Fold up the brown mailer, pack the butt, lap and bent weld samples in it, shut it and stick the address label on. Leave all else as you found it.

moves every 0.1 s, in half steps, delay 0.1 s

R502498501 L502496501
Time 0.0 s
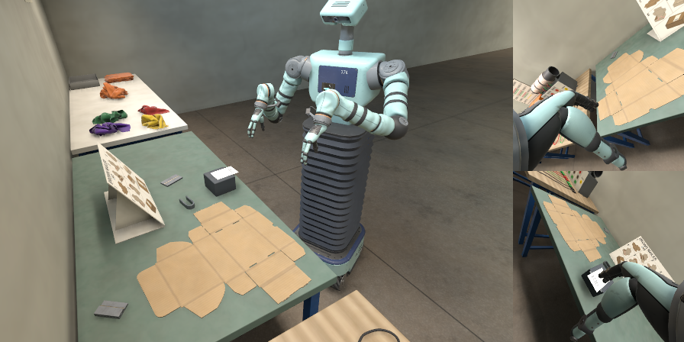C530 R495645593500600500441500419081t513490603i518589604m503590605e520649666 L542626490500600500559500581081t513510603i518411604m503410605e625611514

R498502478
R491508441
R485512417
R484512410
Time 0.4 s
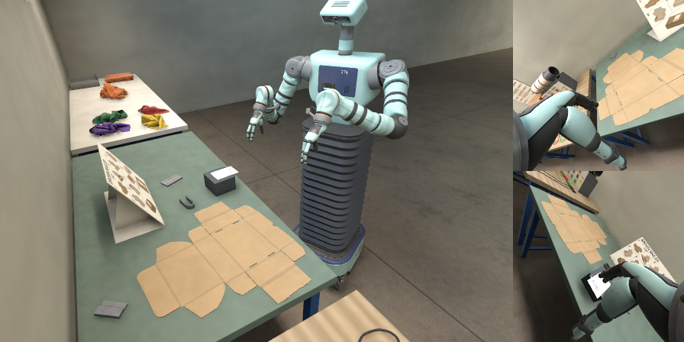C530 R493646584500600500441501419081t513490603i518589604m503590605e518649661 L542626490500600500559500581081t513510603i518411604m503410605e625611514

R486512416
R487512423
R492506443
R498500470
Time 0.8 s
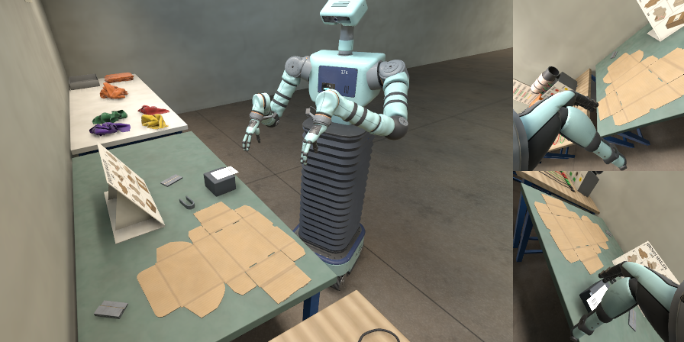C530 R489650566501600501441501419081t513490603i518589604m503590605e514647646 L542626490500600500559500581081t513510603i518411604m503410605e625611514

R501498489
R501498498
hold
hold
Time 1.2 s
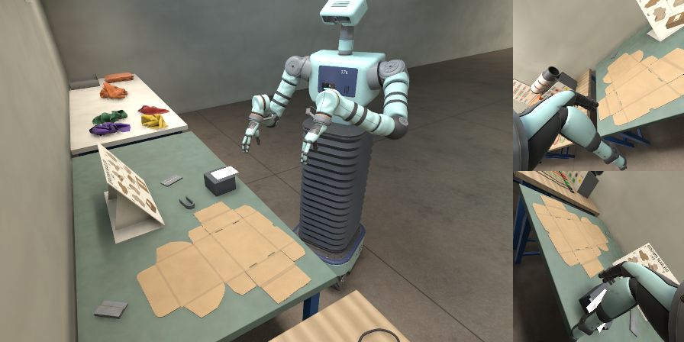C530 R488650564500600500441500419081t513490603i518589604m503590605e513647643 L542626490500600500559500581081t513510603i518411604m503410605e625611514

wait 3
R503494504
hold
hold
R502496501
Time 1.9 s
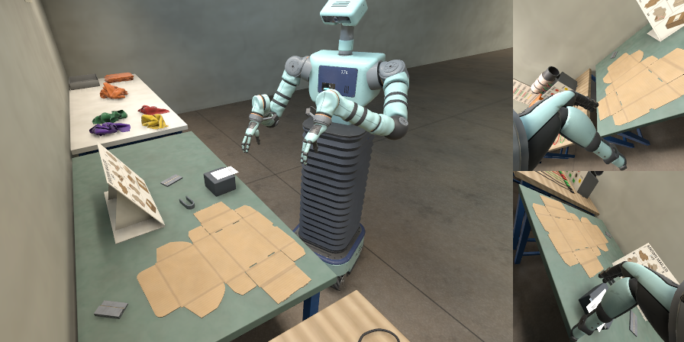C530 R489650564500600500441500419081t513490603i518589604m503590605e513647643 L542626490500600500559500581081t513510603i518411604m503410605e625611514

B502502498
B506508494
B512515488
B519523481
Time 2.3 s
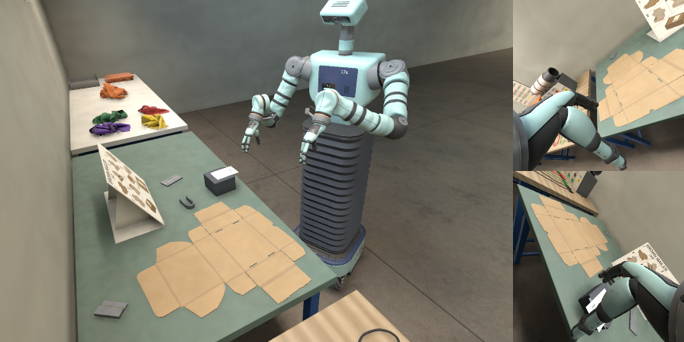C530 R488650563500600500440500420081t513490603i518589604m503590605e515646641 L540625488500600500560500580081t513510603i518411604m503410605e624611509

B526530475
B531535471
B535540466
B538545462
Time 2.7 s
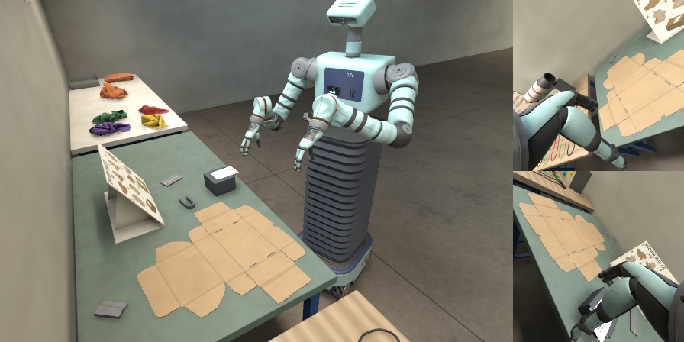C530 R488650554500600500434500425081t513490603i518589604m503590605e519646632 L535626475500600500566500575081t513510603i518411604m503410605e620611494

B542548460
B544549459
B544550458
B544550457
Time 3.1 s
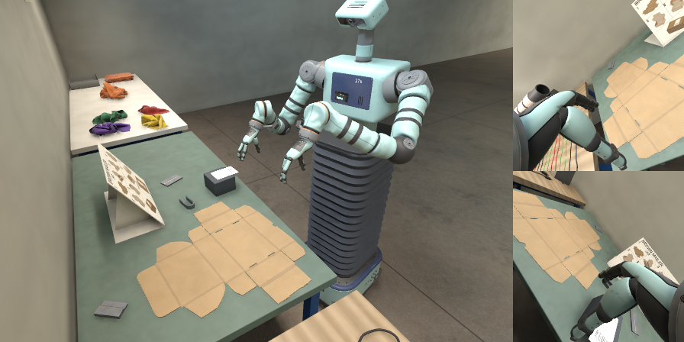C530 R486650541500600500425500434081t513490603i518589604m503590605e526646615 L523626457500600500575500566081t513510603i518411604m503410605e609611466

B543549459
B540546462
B537543464
B533538468
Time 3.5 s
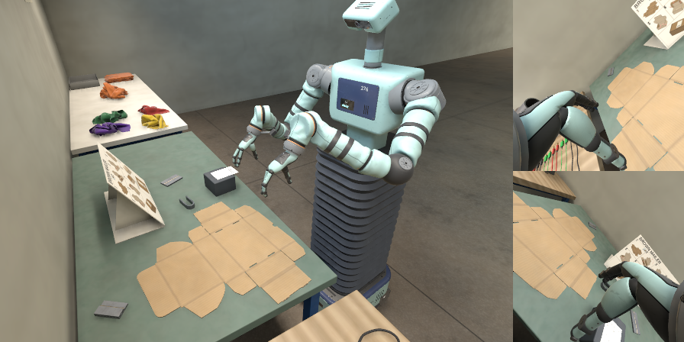C530 R482650527500600500417500444081t513490603i518589604m503590605e532647597 L508626440500600500583500556081t513510603i518411604m503410605e595611438

B528532473
B522526478
B516520484
B509512491
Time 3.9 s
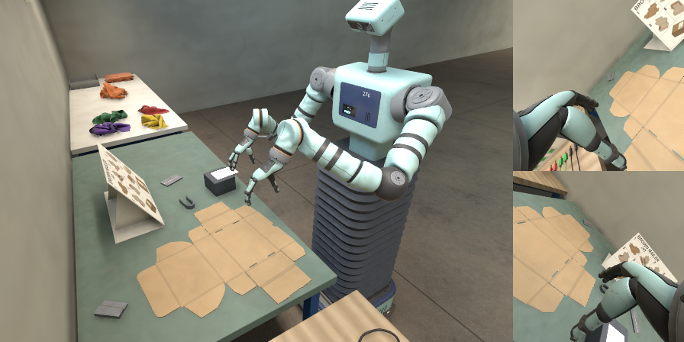C530 R479650520500600500413500450081t513490603i518589604m503590605e534647584 L498626430500600500587500550081t513510603i518411604m503410605e584611420

R503496506
L504494509
hold
hold
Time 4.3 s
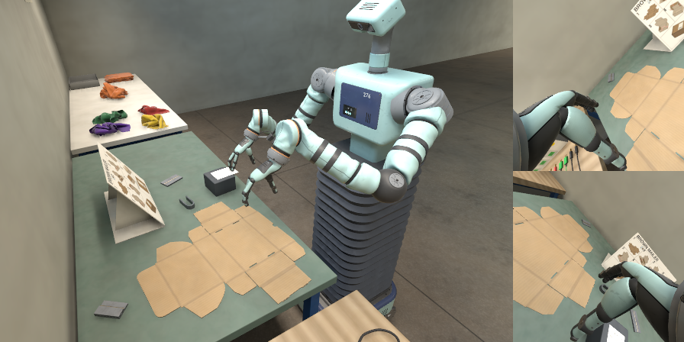C530 R479650520500600500413500451081t513490603i518589604m503590605e535647582 L497626430500600500587500549081t513510603i518411604m503410605e582611417

hold
hold
hold
L504496502
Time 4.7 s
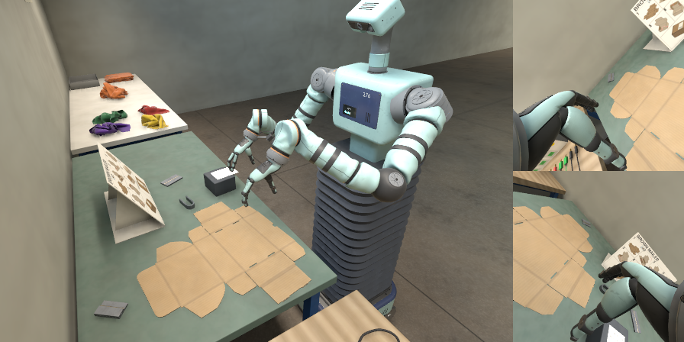C530 R479650519500600500413500451081t513490603i518589604m503590605e534647581 L497626429500600500587500549081t513510603i518411604m503410605e582611417

hold
hold
R502500501 L502500501
R501510498e501514494 L501512498e498512499
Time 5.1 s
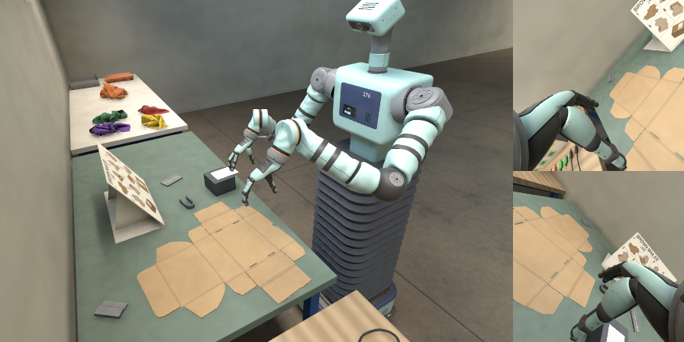C530 R479650520500600500413500451081t513490603i518589604m503590605e534647581 L497626430500600500587500549081t513510603i518411604m503410605e582611417

R501528498e503534490 L501528498e495532497
R502542501e504550488 L502542501e496546495
R502546501e506554489 L502546501e497550494
R502544501500500500500e506552489 L502544501500500500500e495546493
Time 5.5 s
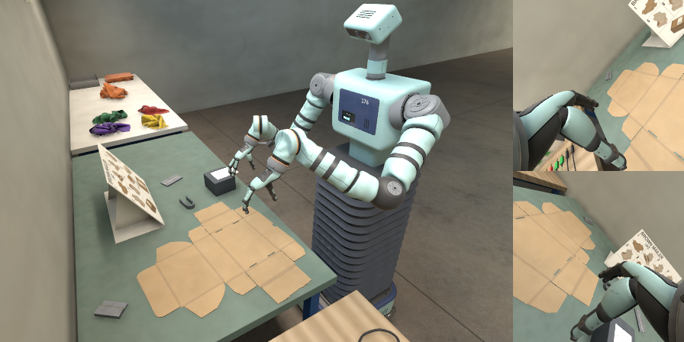C530 R479658519500600500413500451081t513490603i518589604m503590605e536653580 L497634430500600500587500549081t513510603i518411604m503410605e582618416

R502536501e504550484 L502536501e493542492
R502522501e500548475 L504520502e490532488
R502504501e502528476 L504502502e494512490
hold
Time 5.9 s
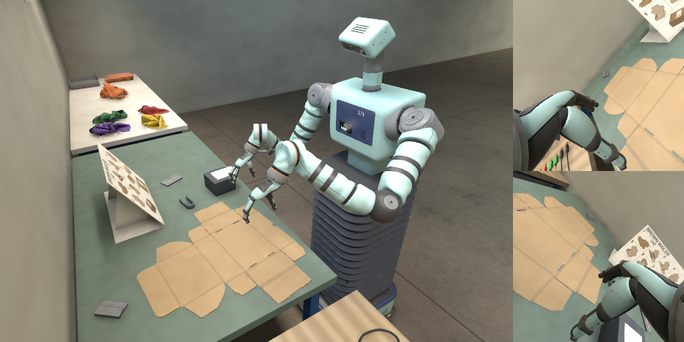C530 R479666519501600500413501451081t513490603i518589604m503590605e537664577 L497642430500600500587500549081t513510603i518411604m503410605e580627414

hold
hold
hold
R464510483495494504500t500503501i500497501m500497500 L500530475497504505500t500497501i500503501m500503500
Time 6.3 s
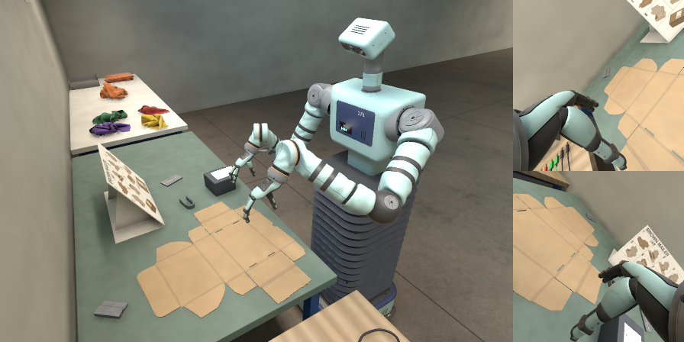C530 R479665520500600500413500451081t513490603i518589604m503590605e537665575 L497641430500600500587500549081t513510603i518411604m503410605e580627414

R426520465493488510500t500509501i500491501m500491500 L496562448493508512500t500492501i500509501m500509500
R412524460492486511500t500512501i500489501m500488500 L494574438494510515500t500488501i500511501m500512500
R412524460491486513500t500512500i500488500m500488500 L496574439494512515500t500488500i500512500m500512500
R413522463489486512500t500511500i500490500m500488500 L498574440492512514500t500489500i500510500m500512500
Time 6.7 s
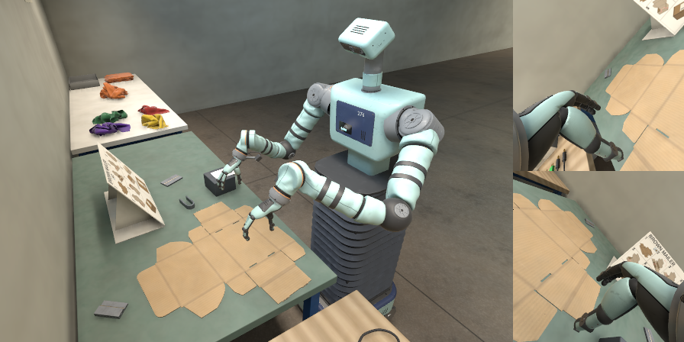C530 R463670512495600495417493444067t513500605i518579606m503580605e529662577 L495654419492600497590508544067t513501605i518421606m503421605e588632412

R415522464489484512500t500501500i500501500m500499500 L498574440492510516500t500496500i500500499m500503500
R415524464488484514500t500509500i500495500m500496500 L498574440493510517500t500491500i500505500m500504500
R413524463488486514500t500503500i500499500 L497574442494510515500t500498500i500502500
R412524462491486513500t500504500i500497500m500495500 L495574441494510515500t500496500i500505500m500505500
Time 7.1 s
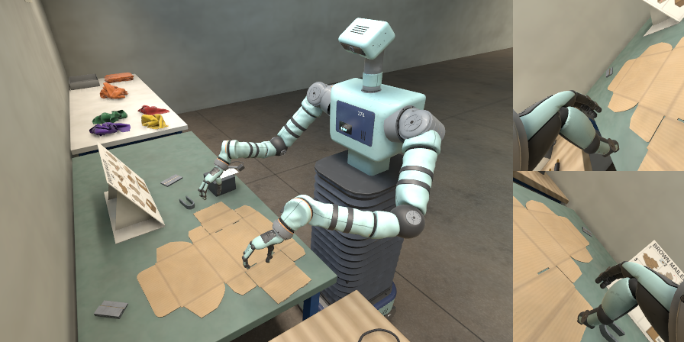C530 R444676504488598487426482436052t513508605i518572606m503573605e519655574 L493671406481598493591520535050t513491605i518428605m503428605e596637411

R412522462491486513500t500502500i500496500m500496500 L496568444494510515500t500492500i500506500
R417520465489486512500t500510499i500494499m500497499 L501542464494506511500t501481497i500512499m500506499
R426518469492488511500t500501500i500500499m500499500 Lt500499500i500502500m500501500
R453510482494494511500t500502500i500498500m500498500 Lt500506500i500497500
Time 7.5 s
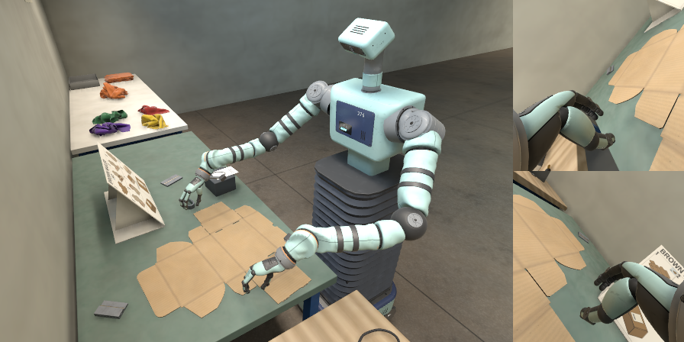C530 R424681495482596479435473429041t513514604i518567605m503568605e508644564 L492683396473596491591528530031t513479604i518438605m503434605e599639411

R480502494t500496500i500501500m500500501 Lt499510501
Ri500499500
R502496501
hold
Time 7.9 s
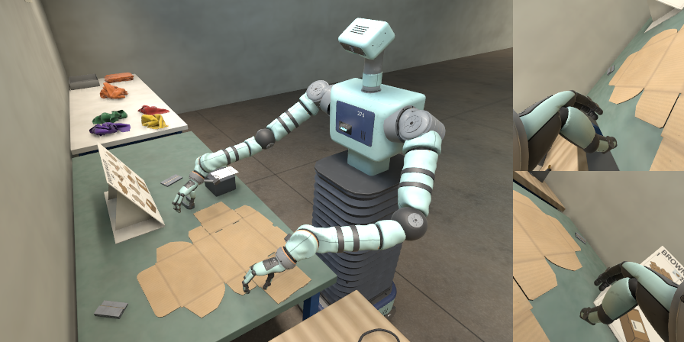C530 R419683494479595477437469429044t513512604i518567605m503568606e504638558 L492683396473596491591529529043t513488605i518433605m503433605e599640411

hold
Rm500500499
hold
hold
L503494504
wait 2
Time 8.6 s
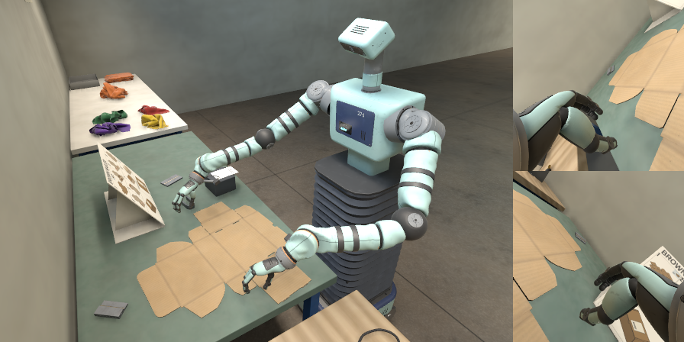C530 R419683493479595477437469429044t513511604i518567605m503568605e504637558 L492682396472596491591529529043t513489605i518433605m503433605e599640411

hold
R505514503 L504516502
R505532503 L505532503
R506536501 L507536504500498500500
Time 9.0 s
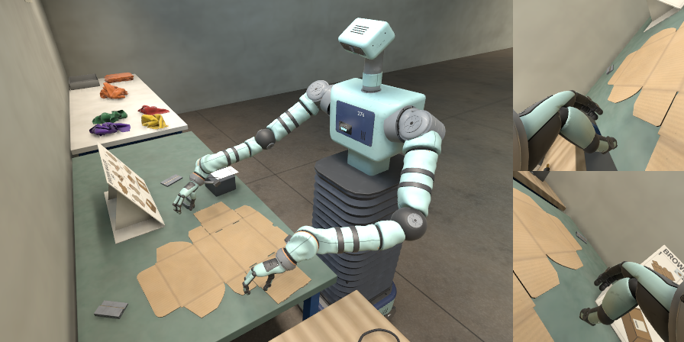C530 R420686494479595477437469429044t513511604i518567605m503568605e504638557 L492685397473596491591529530043t513489605i518433605m503433605e599640412

R508532502 L506534501
R507530504500498500500 L505530503
R504526505 L505528503499498502500
R504520502 L504524502
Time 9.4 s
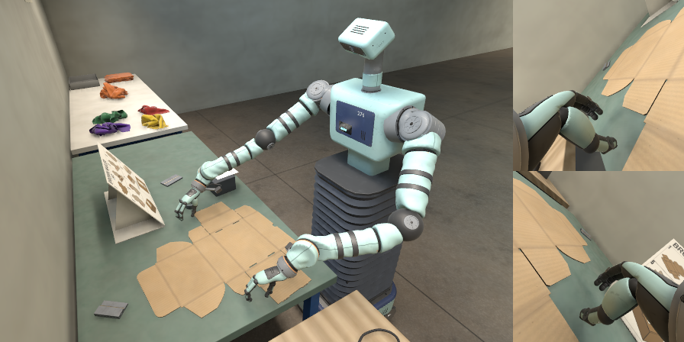C530 R420694494479595477438469428044t513511604i518567605m503568605e504636553 L493693397473596491591529530043t513489605i518433605m503433605e599643414

R506516501 L504518502
R508506502e494480481 L502508501
Re498486487
Lt500503500
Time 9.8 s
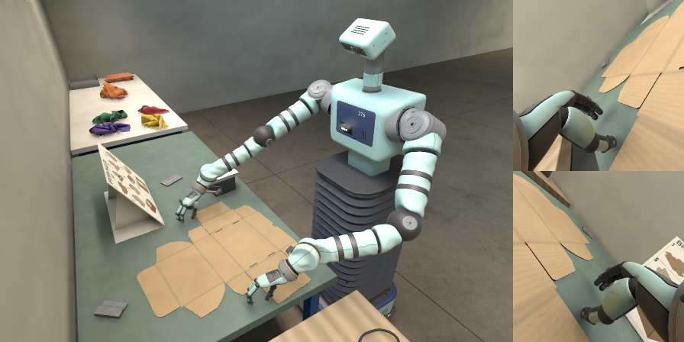C530 R420696494479595477438469428042t512514604i518567605m503568605e502630547 L494696397472596490590530531042t513487604i518433605m503433605e599645416

hold
R503502504500502500500t501496500 L502502501
R500498513499502502500t502496501 L507502504500504500500t501503500
R515498515t502495501e522566566 L513500509501508498500
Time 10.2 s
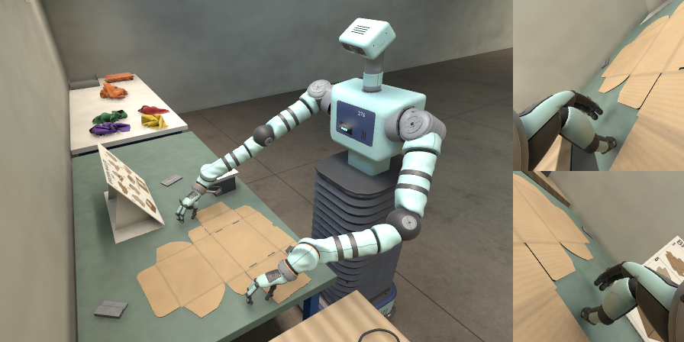C530 R420696494480595477437469429042t513513604i518567605m503568605e502629547 L494696397472596491591529531042t512487604i518433605m503433605e598645416

R534500513500500500500t500495501e523566580 L519498515499510497500
R549502515498500499500e525556572 L524498515501514498500t500506501
R546502520t500495500 L525498513501516498500t500506501
R544502519t500493500 L526498511501514498500
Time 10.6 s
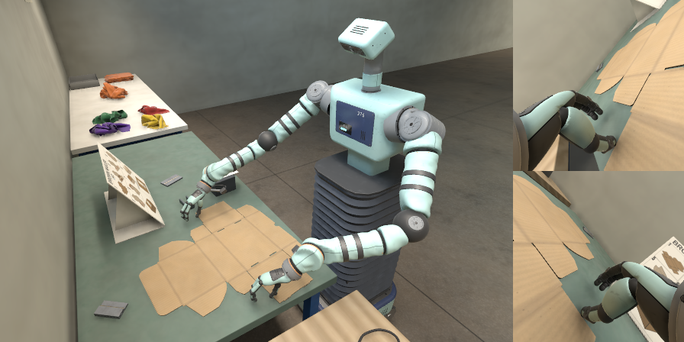C530 R426696497479595478436469429041t513514605i518567605m503568605e507642562 L498696399473596493593528523042t513488604i518433605m503433605e602644413

R543502516501494498500 L526500511501514498500t500505500
R542502515502488496500t500493500 L525500513501514498500
R541502517502486496500t501493500 L525502513501514498500
R541502517501486498500 L525502513501516498500
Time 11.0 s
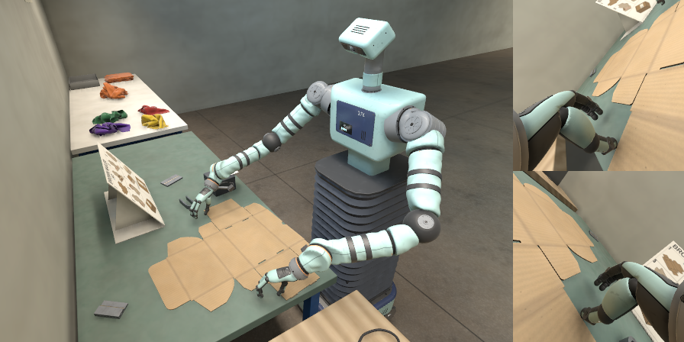C530 R434696500481596477440471426043t512512604i518567605m503568605e512648571 L503696402474596496596526513044t513489605i518433605m503433605e607640409

R541502517503484499500t501493500 L524500515499516497500
R542504515504484497500 L525500513499514497500
R542504515502484496500 L525500513501514498500e507470479
R543504516502484496500 L525500513502516496500t501505500e505466478
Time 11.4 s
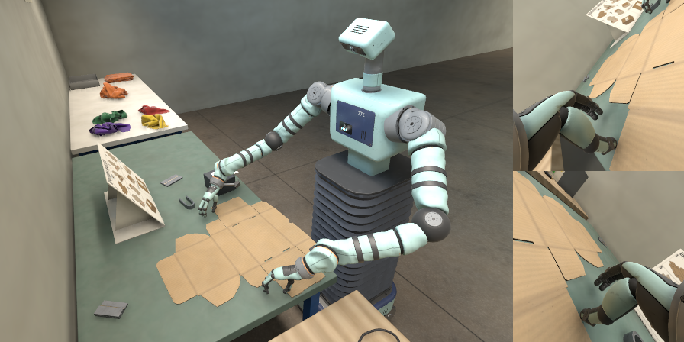C530 R442696504485596478448473419044t512511604i518567605m503568605e514650579 L508696405475597499597525502043t512489604i518433605m503433605e610636405

R542504518504486497500 L526500516502516496500e505470482
R542504518503486499500 L526500514501514498500e504472484
R543504516503484499500 L526500514499514497500
R542504518504484497500t502495501 L526500516499514497500
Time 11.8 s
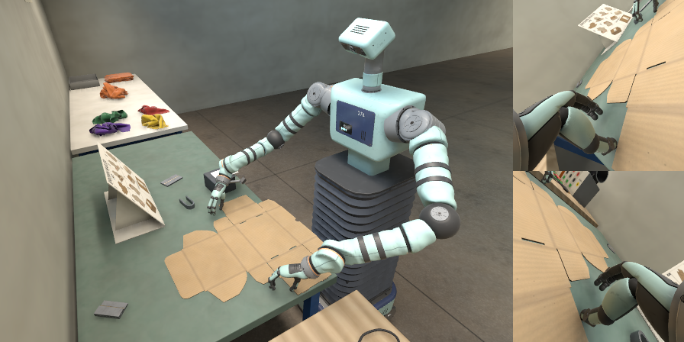C530 R450696507488597478457475413044t512511604i518567605m503568605e517651585 L513696407477597502597523491044t512489604i518433605m503433605e612629401

R542504515502486496500 L526500516501516498500
R543504516502486496500 L526500516501516498500
R543504516504484497500t503495500 L526502514499514497500
R542504518504484497500 L526502514499514497500
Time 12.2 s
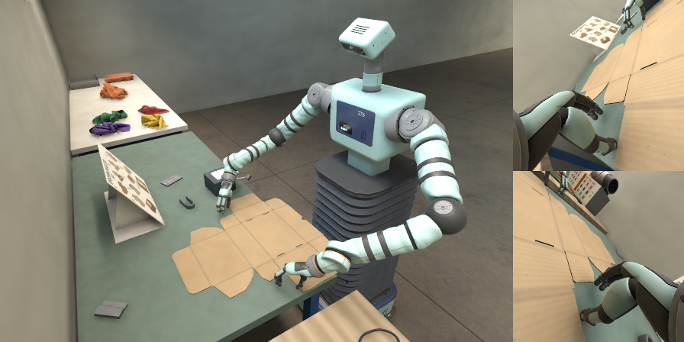C530 R459696510492597479466478409044t512511605i518567605m503568605e519651591 L518696410478598504596522480044t512490604i518433605m503433605e612623398

R544504519501486498500 L527500517501514498500
R542504518500486500500t503495500 L526500516501514498500t502504501e513500498
R530504512500490500500 L518500512500510500500e509502500
R516502504t503496500 Le504504502
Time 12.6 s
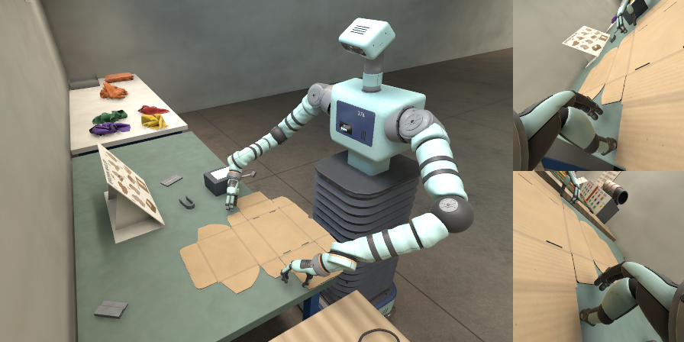C530 R466696513494598480476479405045t512510605i518567605m503568605e522651597 L523697412480598505593521471044t512489605i518433605m503433605e614621396

R499496497501502498500 L496494500502498501500
R488486493501506498500 L488484493503492499500t502504500
R491462495500506500500t501500500 L489460494t501501500
R500444500t498503500 L498442499t499498499
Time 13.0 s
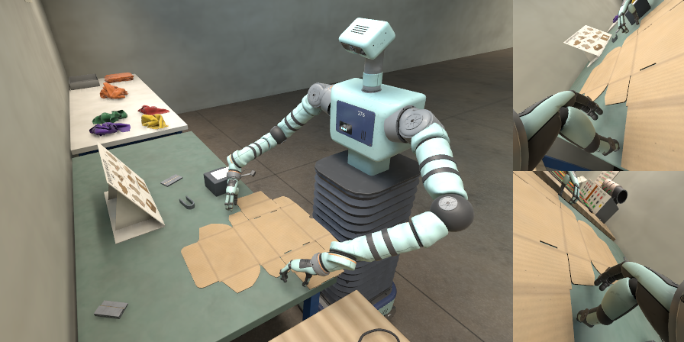C530 R465694512494598480474480406048t515507605i518567605m503568605e521651597 L521694412480598506594521473047t514492605i518433605m503433605e614619396

R504456502t498504500 L503454504t499497499
R504478502t498503500 L502476505e496482495
hold
R501496498
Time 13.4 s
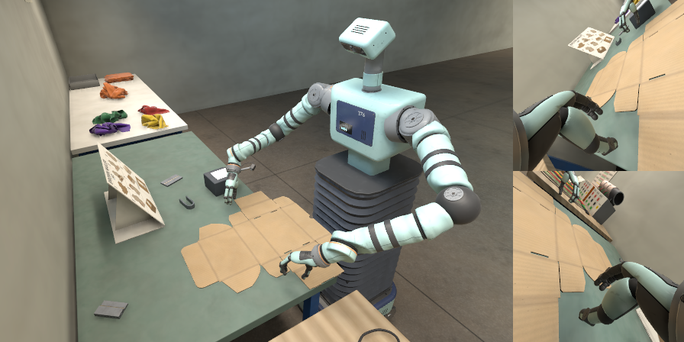C530 R465687513494598480473480406045t513510605i518567605m503568605e519648599 L521687412480598506594521474044t513490604i518433605m503433605e614612394

hold
L502496501
hold
hold
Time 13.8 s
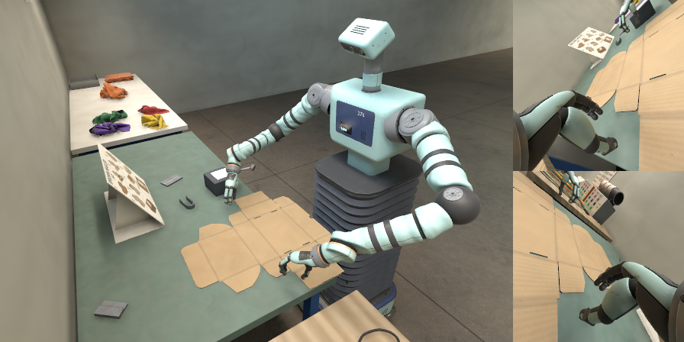C530 R465687512494598480473480406045t513510605i518567605m503568605e519648599 L521687411480598506594521473044t513489604i518433605m503433605e614612394

hold
L501498503e511526506
Le523550512
Le526558516
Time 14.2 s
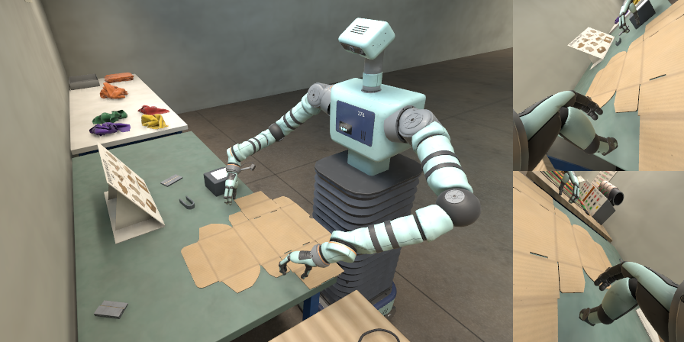C530 R465687512494598480473479406045t513510605i518567605m503568605e519648599 L521687412480598506594520473044t513489604i518433605m503433605e615614394

L504498502499500502500e524560519
L502498501e521564525
Le517566532
Le512568536
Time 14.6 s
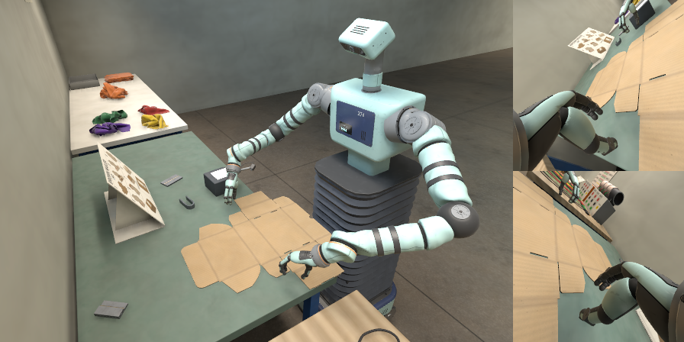C530 R465687512494598480473479406045t513510605i518567605m503568605e519648599 L521687412480598506594521473044t513489604i518433605m503433605e621627398

Le510568541
Le504564543
hold
Le497514510
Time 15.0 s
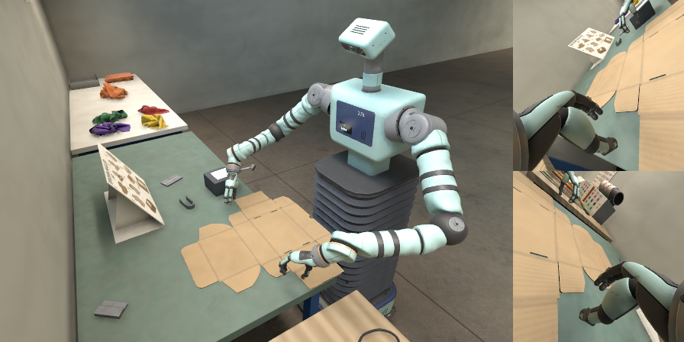C530 R465687512494598480473479406045t513510605i518567605m503568605e519648599 L521687412480598506594521473044t513489604i518433605m503433605e623641407

hold
hold
hold
Lt502498501i500497500
Lt523486500i501487499m500491501
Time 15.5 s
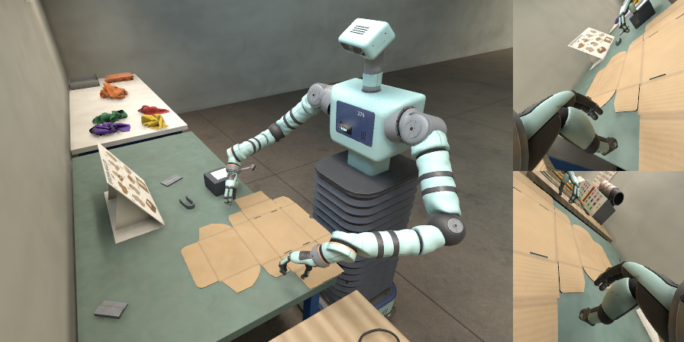C530 R465687512494598480473479406045t513510605i518567605m503568605e519648599 L521687412480598506594521473044t513489604i518432605m503433605e623643408

Lt541467490i502470494m500473500
Lt542450474i504458483m500455492
Lt519442463i504463478m500455484
Lt494452466i502479484m500471485
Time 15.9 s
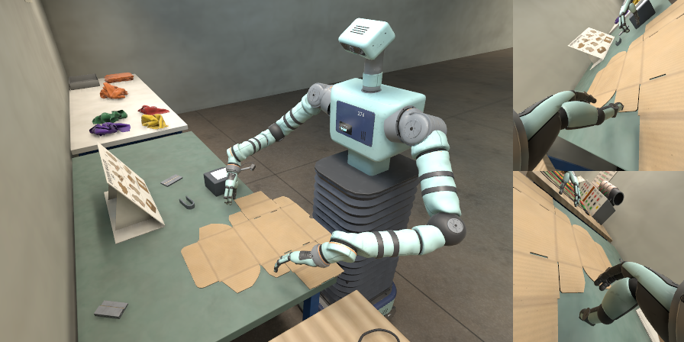C530 R465687512494598480473479406045t513510605i518567605m503568605e519648599 L521687412480598506594521473043t560452590i521395595m503396603e623643408

Li501491491m500487490
Lt489489493i500496496m500493493
Lt494496499m500495495
R515498492502494501500t500495500i500506500m500505500 L518500514500502500500t497498500
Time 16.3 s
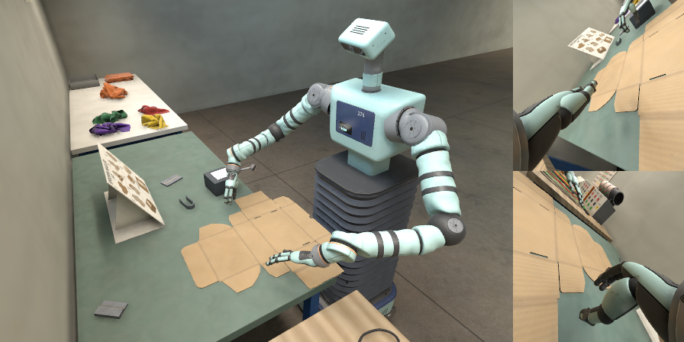C530 R465687512494598480473479406045t513510605i518567605m503568605e519648599 L521687412480598506594521473024t549414563i522381582m503375589e623643408

R542500472504480500500t500489500i500511500m500511500 L551506541501506503500m500498498
R564500457509470500500t500484500i500516500m500516500 L575512558501510503500
R571500452511466501500i500510501 L583514565503512504500t500500499
R568500453511466501500i500506500m500507500 L582514567503512504500
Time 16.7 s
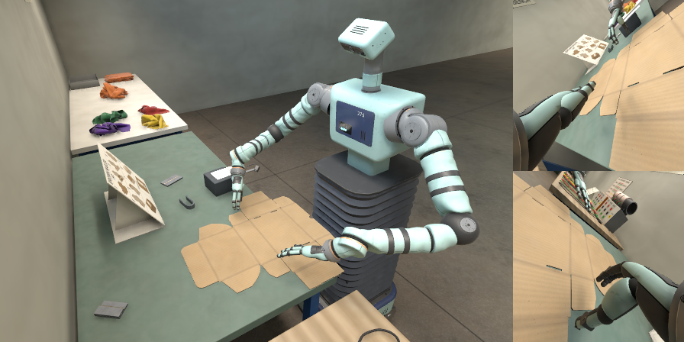C530 R475688505496599484489484402071t513497605i518581605m503581605e517648597 L533689421479597507592522468024t547413563i522380582m503372586e633643409

R568502453509466500500i500502500e489504458 L581514566503512504500e573502525
R568502453509466500500e490506454 L581514566503512504500e572500527
R568500453511466501500e486502450 L581514568504512502500e570494526
R566502453512468499500 L581516568504514502500e567488527
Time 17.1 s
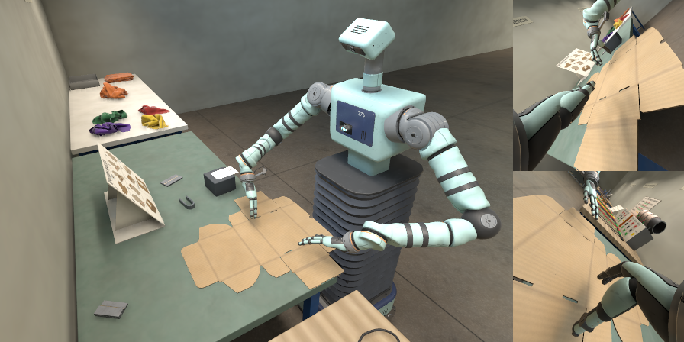C530 R490689495499600492515492401079t513494605i518585605m503585605e515649588 L551692435476597510588526461025t547413562i522380582m503372586e650643414

R562504456510470498500 L582516567503514504500
R554508463507474499500 L582514567503512504500
R544512473504480500500 L581514568501512503500
R530516482503486499500 L574516569501512503500
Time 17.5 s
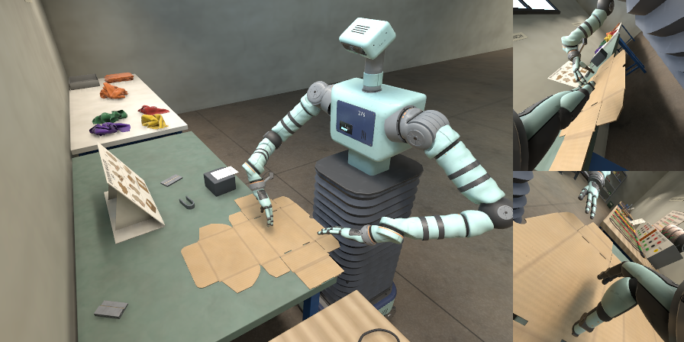C530 R502691485500600499536499407079t513494605i518585606m503585605e512648577 L569696449475596514584529453025t547413562i522380582m503372586e665640420

R517522489502492501500 L564522571504510502500e541494533
R510526494502496501500 L546532570502508501500
R504530500 L525544568502506501500
R501524503 L506558560
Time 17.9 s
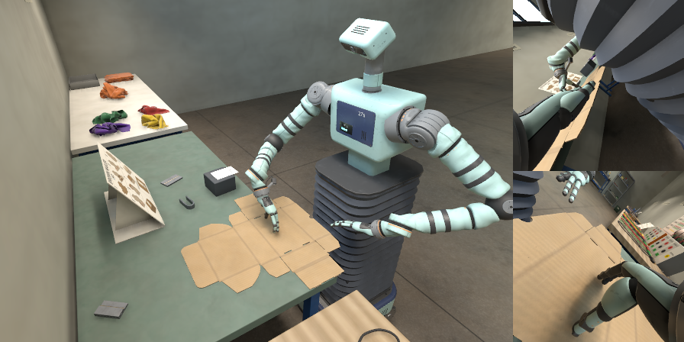C530 R506697483500600500541500409079t513494605i518585606m504585605e514651572 L582704466474595517579531448025t547413562i522380582m503372586e675641431

L492572548
L479564532
R499510502 L466532513
Rm500501502 L454506501e472532519
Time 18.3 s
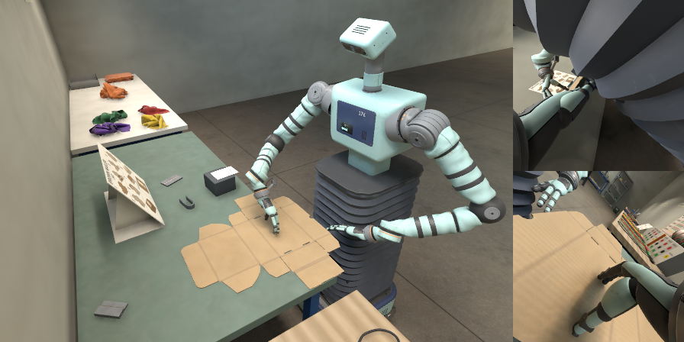C530 R506698483500600499541499409079t512494604i518585605m503585604e515651573 L579717473474595517579531448025t547413562i522380582m503372586e671649436

L446492496
L452478492
L476460494498504499500
L488444493498508499500m499500500
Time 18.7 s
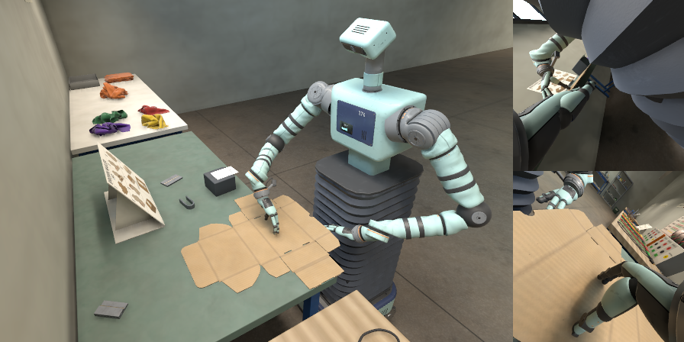C530 R506698483500600498541498409079t513493604i518585605m504585605e515651573 L569713473475595517579530446024t547413562i522380582m504373587e664655438

Rm500501502 L488438489499512497500
L482436483497516494500m500498498
Rm500502502 L474434477494516490500
L465438472492514489500m500497497e450490446
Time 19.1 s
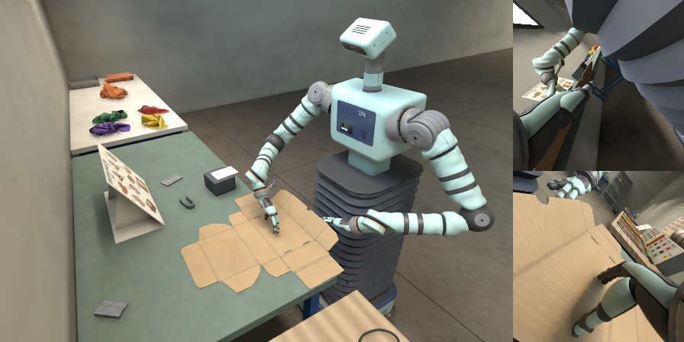C530 R506697483500600498541498409079t513493604i518585606m504585605e515651573 L566702470480597516574526438024t547413562i522380582m504374588e661653431

L461444468492510489500m499496496
L459452467492506489500m498496495
L458462464490502488500m497497496
L454474462490500488500m496497496
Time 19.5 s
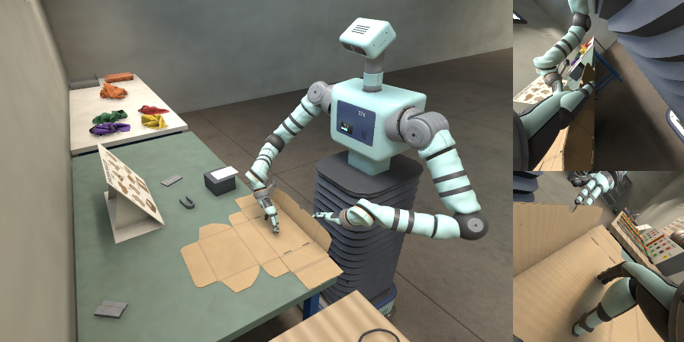C530 R506698483500600498541498409079t513494605i518585606m503586606e515651573 L558692463489599510571515431024t547413562i522380582m508372587e648650420

Ri500501500m500502500 L455484460490498490500m495496495
Rt500505501i500498500m500499500 L457494461491498491500m494496495
Rt500509502i500495501m500497500 L462504466491498491500e454498489
Rt500509502 L471512473493496492500m492497496
